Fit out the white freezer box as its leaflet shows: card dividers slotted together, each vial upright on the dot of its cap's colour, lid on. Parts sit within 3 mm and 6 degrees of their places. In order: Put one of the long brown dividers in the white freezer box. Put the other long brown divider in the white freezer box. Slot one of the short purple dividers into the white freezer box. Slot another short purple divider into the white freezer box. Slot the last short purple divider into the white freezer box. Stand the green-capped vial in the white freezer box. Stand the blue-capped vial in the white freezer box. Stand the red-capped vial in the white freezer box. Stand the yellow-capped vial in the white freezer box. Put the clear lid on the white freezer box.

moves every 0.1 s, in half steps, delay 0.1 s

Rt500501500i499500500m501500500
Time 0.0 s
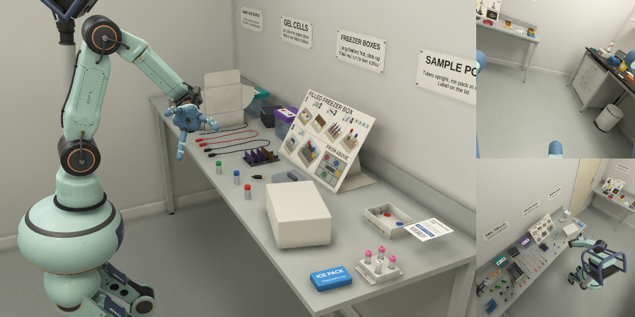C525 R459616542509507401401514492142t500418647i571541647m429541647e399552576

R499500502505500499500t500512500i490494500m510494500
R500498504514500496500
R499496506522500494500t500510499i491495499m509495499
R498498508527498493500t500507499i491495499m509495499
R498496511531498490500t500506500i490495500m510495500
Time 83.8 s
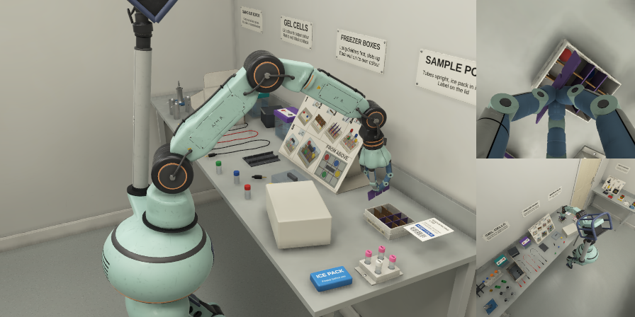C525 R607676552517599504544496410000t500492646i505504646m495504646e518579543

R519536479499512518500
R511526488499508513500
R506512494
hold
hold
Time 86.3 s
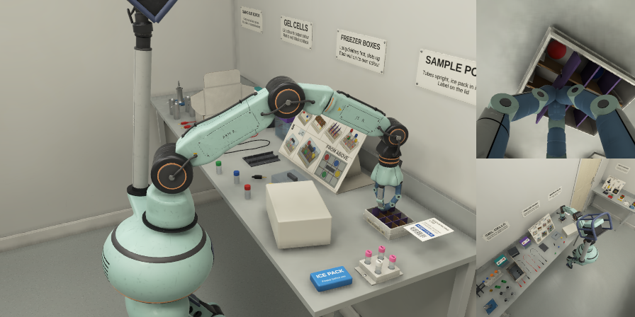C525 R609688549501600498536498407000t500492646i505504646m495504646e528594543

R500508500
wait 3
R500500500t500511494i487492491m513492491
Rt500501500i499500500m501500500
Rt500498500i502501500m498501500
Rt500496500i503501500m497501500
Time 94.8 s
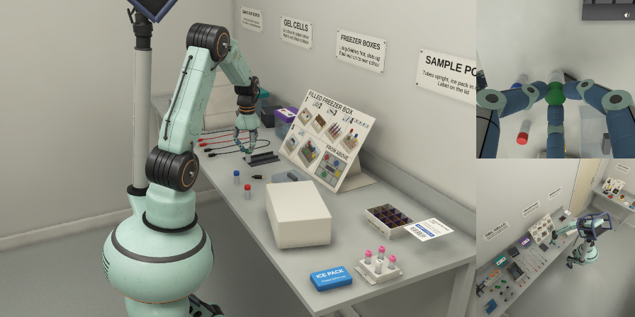C525 R509673635499600500599501483017t500483646i515508646m487508647e478560572

R607500486501520498500
R607500483499520497500
R603500481498520499500
R604500477501520498500
R601500468501520498500
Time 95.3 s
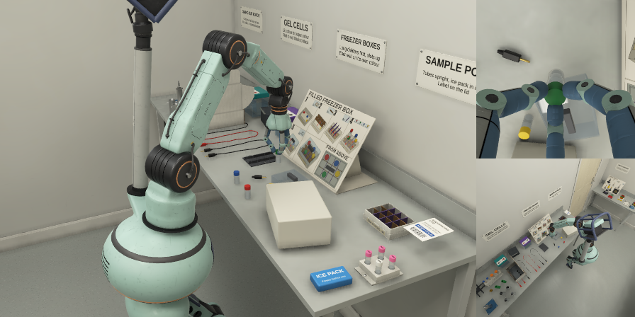C525 R538673630499600500593501464017t500483646i515508646m487507647e490566573

R597500459498522499500
R595498451498522499500
R586498439501522498500
R579500428501522498500
R571500421499522497500
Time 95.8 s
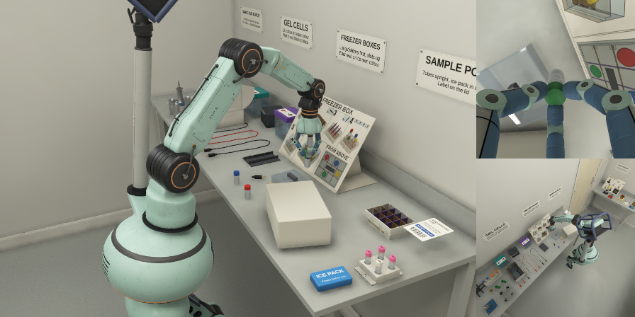C525 R562672615499600501584501446017t500483646i515508646m487507647e501571568

R565498415498522499500
R555498409498522499500
R548500405500522500500
R544500403500520500500
R543500402498520499500i488492494
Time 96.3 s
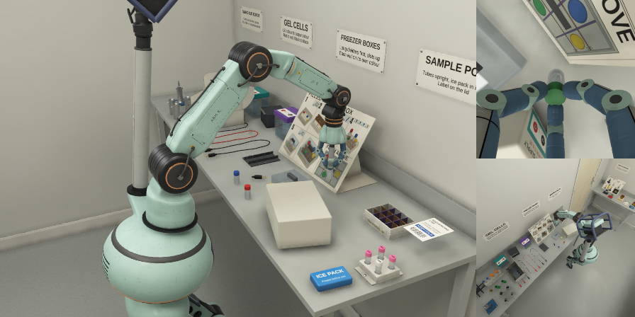C525 R577672590499600501571501430017t500483646i515508646m487507647e507572558

R541498401498520499500
R541498401498520499500
R544500400500520500500
R545500406500520500500
R548502410498520499500
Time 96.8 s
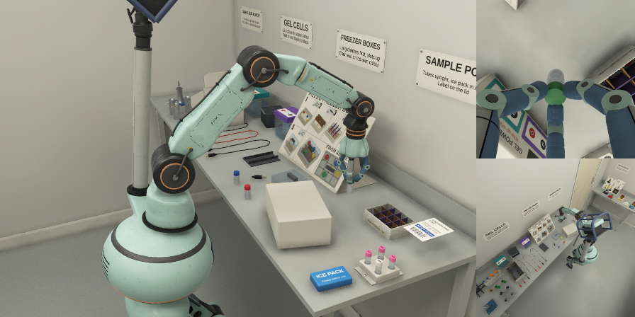C525 R589672563499600501557501418017t500483646i515508646m487507647e512574548

R554504411498520499500
R553512424498518499500
R549518438498516499500
R540520459500514500500
R529518473500510500500
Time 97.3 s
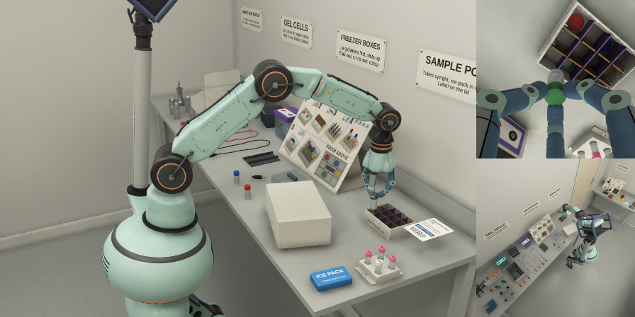C525 R602675544499600500542501409017t500483646i515508646m487507647e521583540

R515512486
hold
hold
hold
R501510503
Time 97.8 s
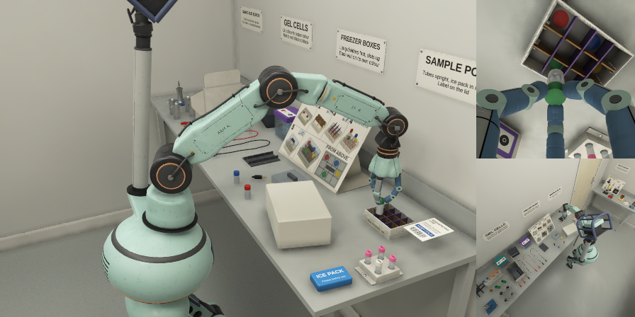C525 R604677543499600500541500409017t500483646i515508646m487507647e523585539

R500522504499500502500
R500532504
R501534503
R500532500
R498526499
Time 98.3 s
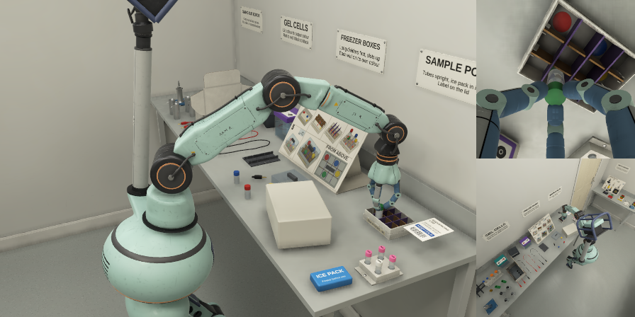C525 R604684543499600500541500409017t500483646i515508646m487507647e525588540

R500520500
R500512500i488492493m511491492
R500506500
hold
hold
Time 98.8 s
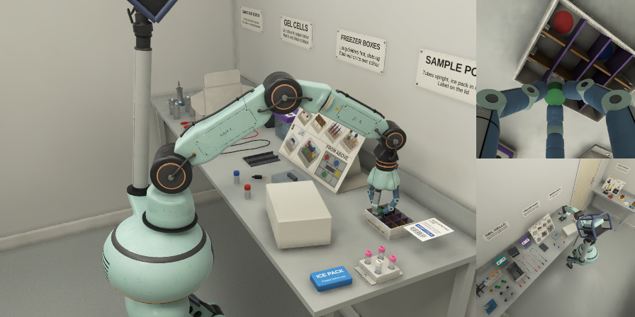C525 R604687543499600500541500409017t500482646i514508646m487507646e526589540

Rt500506497i494496497m506496497
Rt500501500i500500501m501500500
Rt500498500i502501500m498501500
Rt500496500i504502500m497502500
Rt500494499i505502499m494503499
Rt500496500i504502500m495503500
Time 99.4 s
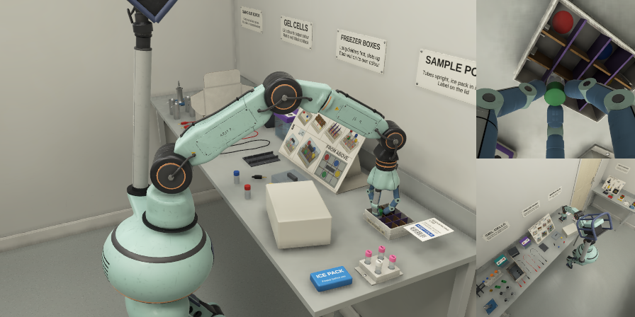C525 R604687543499600500541500409025t500478646i518510646m483509646e526589540

hold
hold
R500490500
R500474500
R499460502501500494500
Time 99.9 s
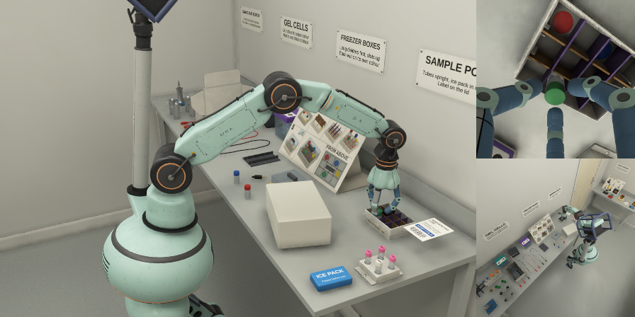C525 R604685543499600500541500409031t500476647i520511647m480511646e525588540

R495454501502496485500
R488446505501490478500
R480434511503486471500
R461432524503484471500
R439440541501482475500
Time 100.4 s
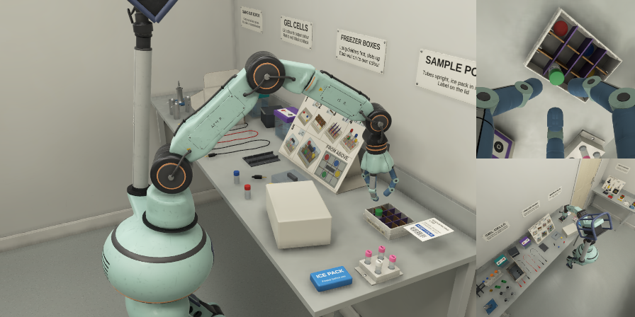C525 R600669546520598503549492413031t500476647i520511647m480511646e509570541

R423458553499480481500
R416478558501480487500
R413492558501480491500
R412498560499478495500
R412500560499480497500
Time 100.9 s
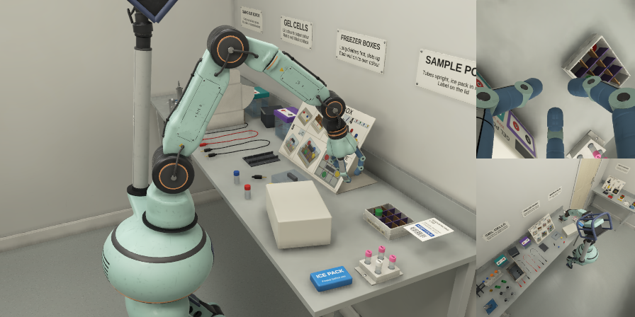C525 R577663562532594507563485424031t500476647i520511647m480511646e487556543

R412500560500480500500
R412500560499480502500
R411500562500480504500
R414500561500478504500
R411500562500478504500
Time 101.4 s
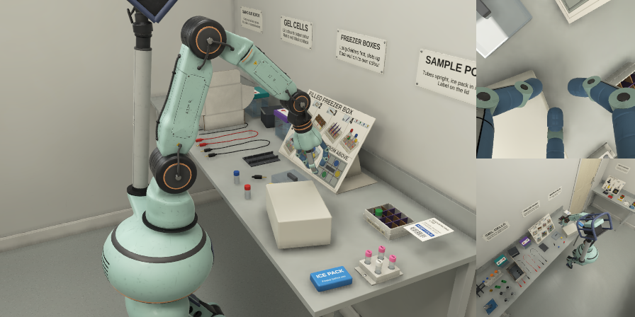C525 R553663579530595512576484438031t500476647i520511647m480511646e473550543

R414500561499480506500
R414500561499480509500
R414500561499478509500
R414500561500478507500
R413500563500478507500
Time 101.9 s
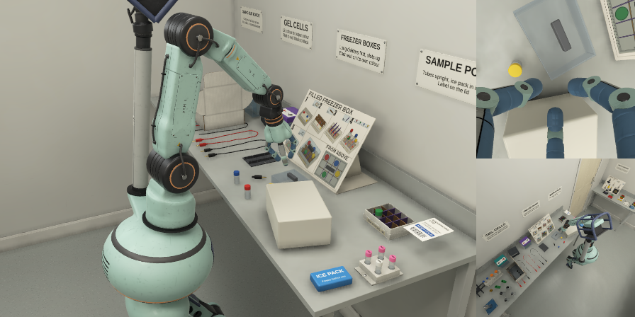C525 R529663596522596517588488454031t500476647i520511647m480511646e465548541

R414500561499478509500
R413502563499478509500
R413508563500480507500
R415522559499480506500
R421538556497478505500
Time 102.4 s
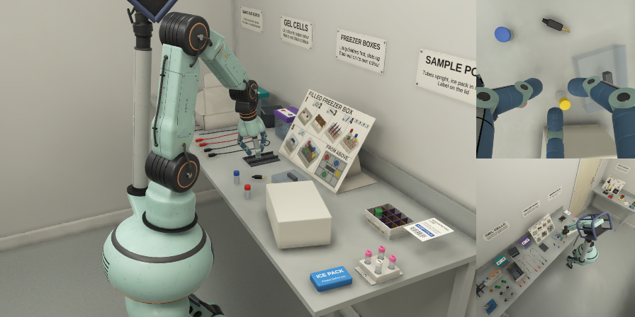C525 R505665612514597519596492472031t500476647i520511647m480511646e464548543

R433552549497480505500
R447560539498482503500
R463556527498486503500
R476546518497490501500
R487530511497494501500
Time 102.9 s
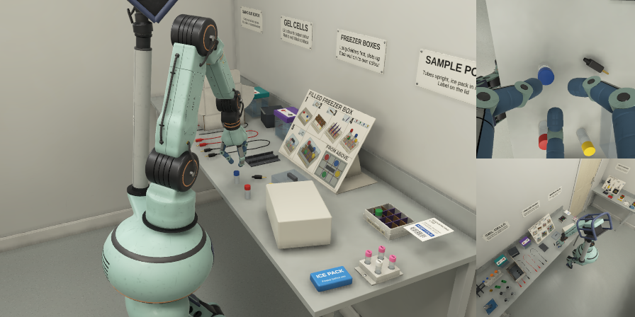C525 R492679621509598517599493487031t500476647i520511647m480511646e469552557

hold
R498502499
hold
R500500500
R500508500
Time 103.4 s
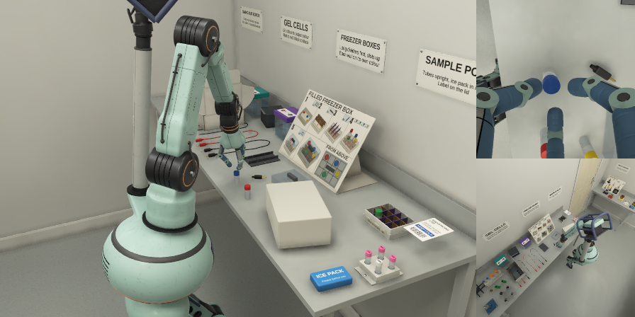C525 R491681622508598517599493489031t500476647i520511647m480511646e469552559

R499520497
R500526496
R500528496
R499524497
R500522500
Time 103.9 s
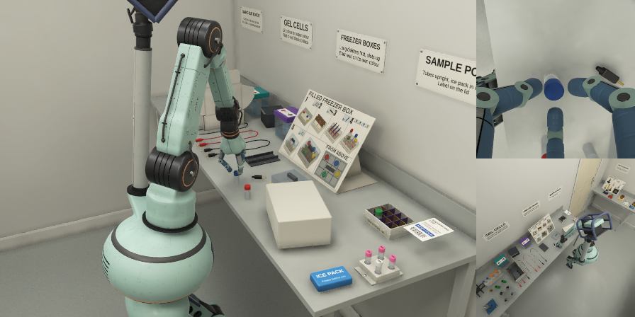C525 R491687621508598517599494488031t500476647i520511647m480511646e472555563

R500516500
R500508500
hold
hold
Rt500505500i496498500m504498500
hold
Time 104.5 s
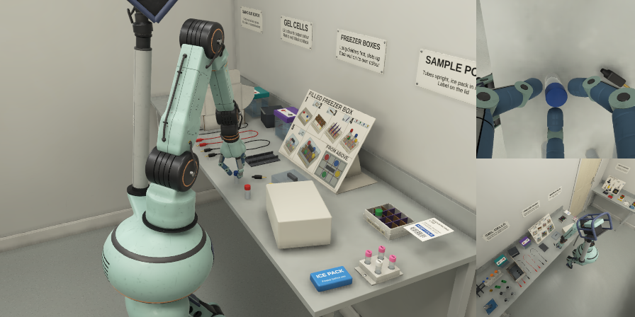C525 R491689621508598517599493489029t500477647i520511647m480511646e472555565

Rt500505500i495498500m504498500
Rt500505500i495498500m504498500
Rt500505500i495498500m504498500
Rt500500499i500499500m504498500
Rt500503498i496497497m504498498
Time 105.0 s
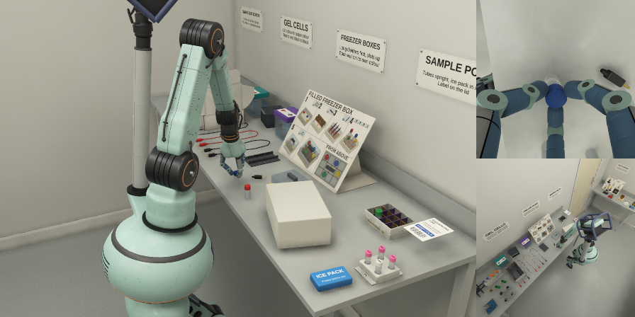C525 R491689621508598517599493489020t500482647i516510648m485509647e472555565

Rt500508496i490494494m508495495
R500498500t500509496i489494494m509495495
R500482500i490494495
R502464501500502500500t500508497
R504444500500508500500
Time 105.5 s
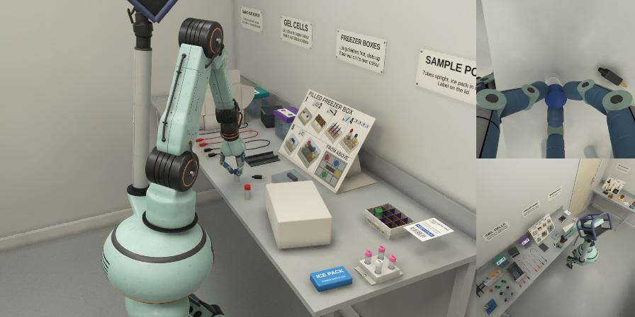C525 R492685621509598517599493488018t500483646i515509646m486508646e471554562

R513428498499512502500
R527416493499516502500
R545414489499518502500
R568430482499518502500t500510495i489493494m510494494
R588452475498518503500t500511495i488492493m512493493
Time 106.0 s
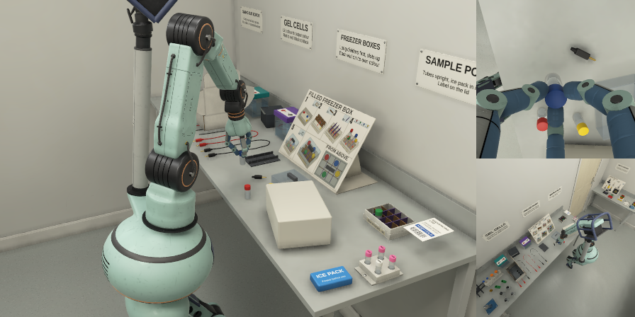C525 R501665618509598515596495474017t500483646i515509646m486508646e466549548

R599476472497520501500i487491493
R605492470497520501500
R605498470498518499500
R606500469498518499500
R602502467498518499500
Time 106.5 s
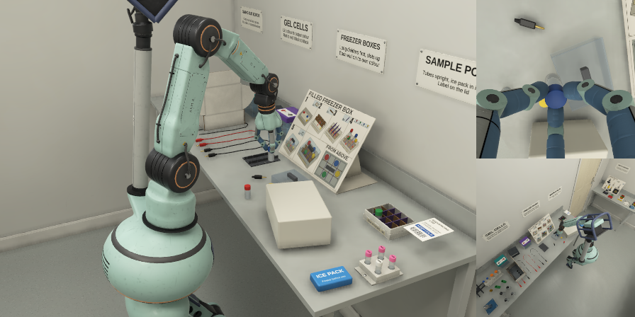C525 R529661610510599512590496457017t500483646i514509646m486508646e473551550

R602502464498518499500
R602502460498520499500
R598502458498520499500
R598502450498520499500
R593500447498518499500
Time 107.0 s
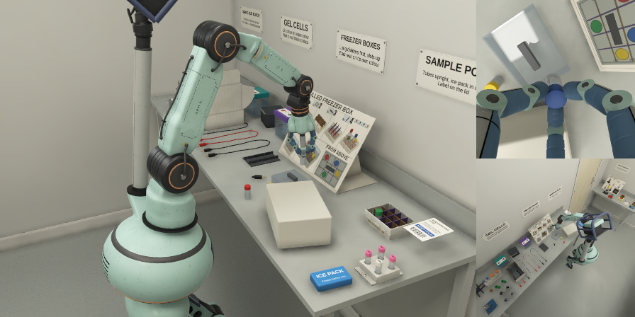C525 R556661599511599509581496442017t500483646i514509646m486508646e485557553

R592500440498518499500
R587500437498518499500
R586500432498520499500
R580502429498520499500
R577502427499518497500
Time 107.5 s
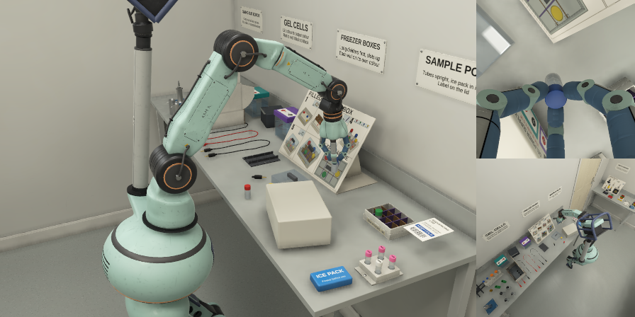C525 R580661580512599506570496428017t500483646i514509646m486508646e498563551

R576500424499518497500
R575500423498518499500i488492494m512492493
R575502423498518499500
R575506423499518497500t500509496i490493495m510493494
R576510424501520498500t500508496i491493495m508494495
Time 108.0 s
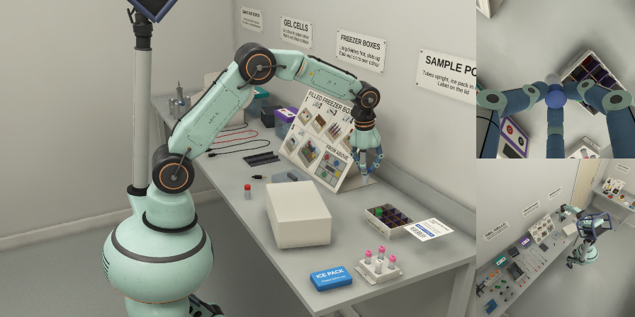C525 R601662559513599504556495418017t500483646i514509646m486508646e511572545

R573524429500520500500t500509496i490493495m510493495
R569540436498518499500t500511495i488492494m511492493
R560552449498516496500m512492493
R547554463499514497500
R533548475499512497500
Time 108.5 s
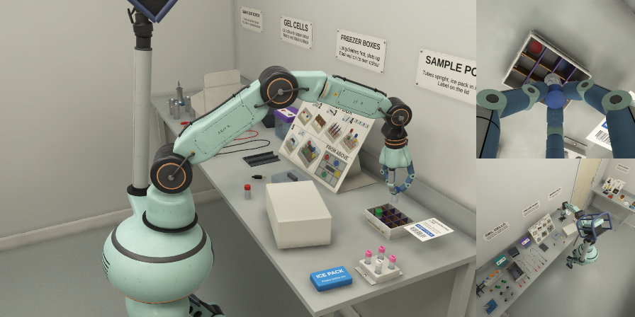C525 R618672544514599502542495410017t500483646i514509646m486507646e525588539

R521538484499508497500t500510496i490493495m510494495
R510520494t500509497i491494496m509494496
R503506499t500508497i492494496m508495496
Rt500508496
hold
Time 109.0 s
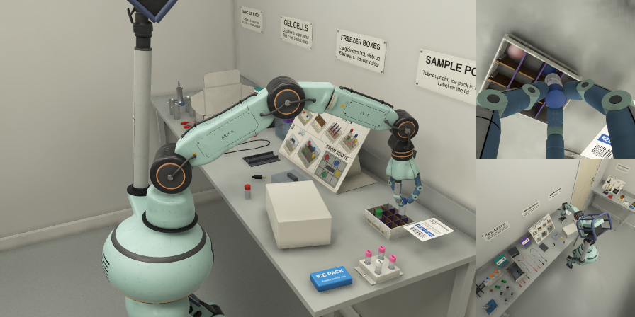C525 R621678541515599501539495408017t500483647i515509646m486508646e528592539

R500502500
R500510500501500503500
R499520502501500505500
R499530502
R500534500
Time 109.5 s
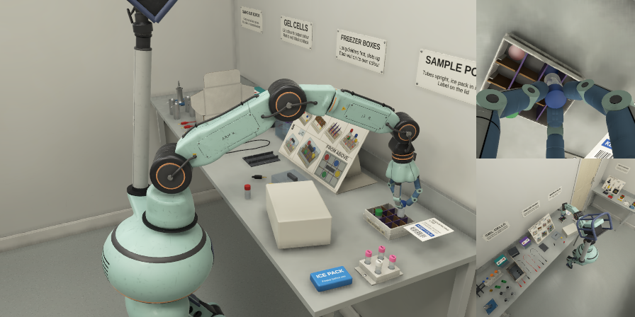C525 R621681542513599501539496408017t500483646i515509646m486508646e529595538

R500532500
R500528500
R500520500
R500512500
R500506500
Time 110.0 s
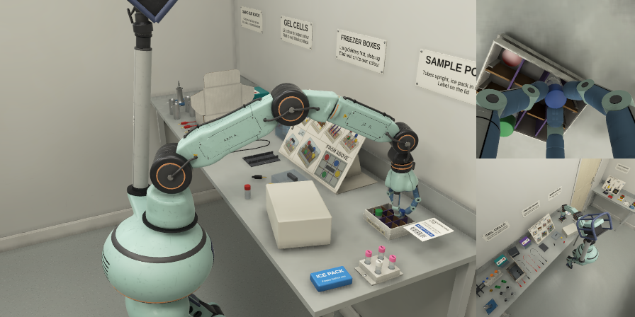C525 R621688542513599501539496408017t500483646i515509646m486508646e531597539

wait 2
Rt500504498i496497498m504497498
Rt500501500i500500501m501500500
Rt500498500i502501500m498501500
Rt500496500i504502500m496502500
R500502500t500495500i505503499m495503500
Rt500496500i504502500
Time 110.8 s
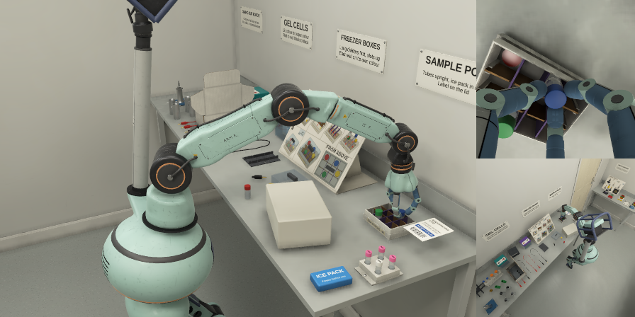C525 R621688542513599501539496408024t500480647i517510647m483509646e531598539

hold
hold
R500490500
R500474500
R498458499501500494500
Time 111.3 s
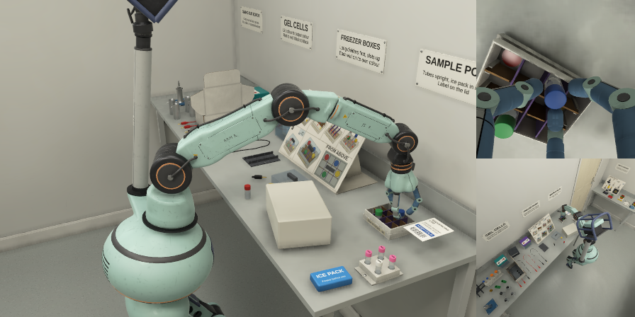C525 R621687542513599501539496408031t500476647i520512647m480511646e530596539

R497448501501496487500
R489434503499492481500
R479416509498488476500
R460412516497486477500
R442420524497486482500
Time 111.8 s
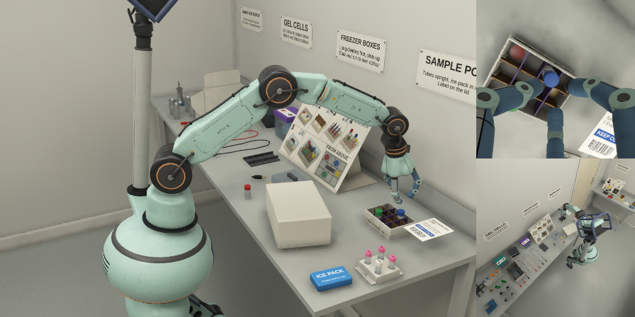C525 R618669543529596502544489411031t500476647i520512647m480511646e516576539

R426442531498486487500
R412466537498484492500
R405486540498484496500
R402496542498484499500
R402500542499486502500
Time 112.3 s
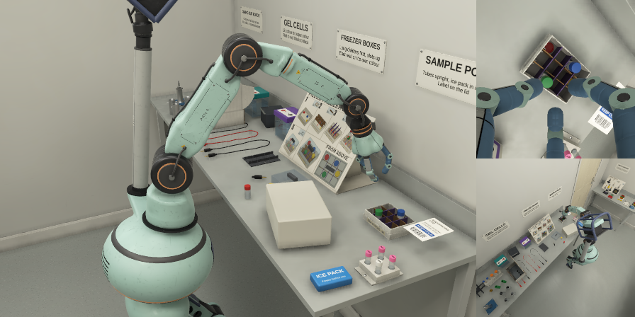C525 R596658553538592505555482419031t500476647i520512647m480511646e494559542

R404500542498486503500
R404500542499484506500
R404500542499484506500
R404498542499484506500
R402498542499484509500
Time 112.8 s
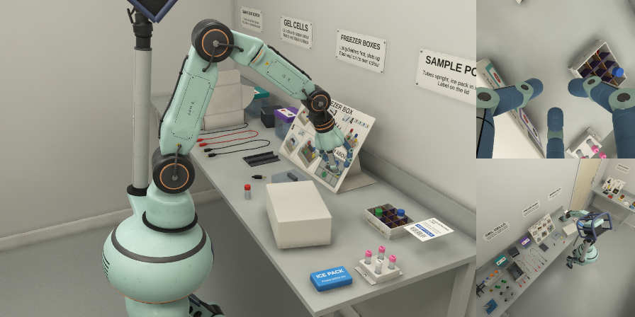C525 R569658564535593509567482428031t500476647i520512647m480511646e475551542

R404500542498486511500
R407500541498486511500
R406500543497484512500
R403500543497484512500
R404500542497484512500
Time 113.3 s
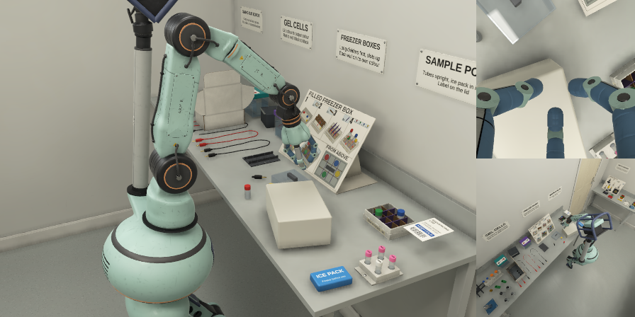C525 R543658576526596511577486438031t500476647i520512647m480511646e462547538

R403500543496484514500
R406508543495484513500
R408520544496484511500
R413536540495484513500
R422554536495484513500
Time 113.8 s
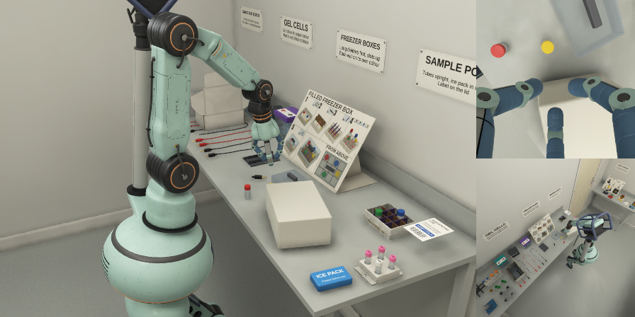C525 R516661587514598509587492451031t500476647i520512647m480511646e457547535

R439566529493486512500
R456568523490488513500
R470558515490490513500
R481546510491494511500
R487530506493496508500
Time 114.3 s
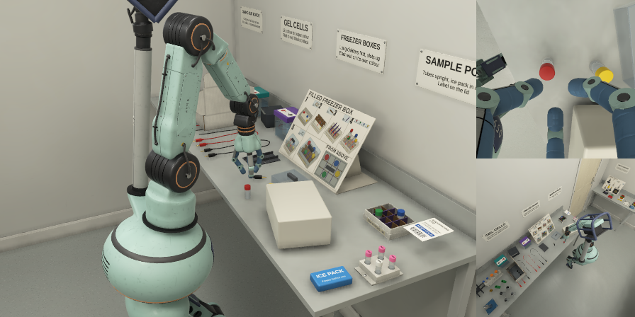C525 R503677593503600502592498462031t500476647i520512647m480511646e468550547

hold
R500502500
hold
hold
R501514498
